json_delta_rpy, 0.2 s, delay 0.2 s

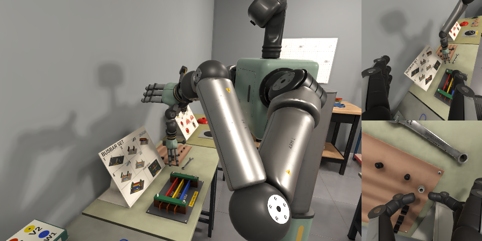R 424 -477 874, -1 0 -100, -15 99 0, 24, tips 0 -22 129, 23 103 129, 0 20 131, -23 102 129. L 433 46 1381, 37 -85 -37, -88 -21 -42, 126, tips 0 76 145, 23 -74 147, 0 -74 147, -23 -74 147. Base. Camera 395 782 1548, -2 -95 -31, -100 2 1

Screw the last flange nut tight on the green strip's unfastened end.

{"right": {"position": {"x": -0.2, "y": 1.2, "z": -4.5}}}
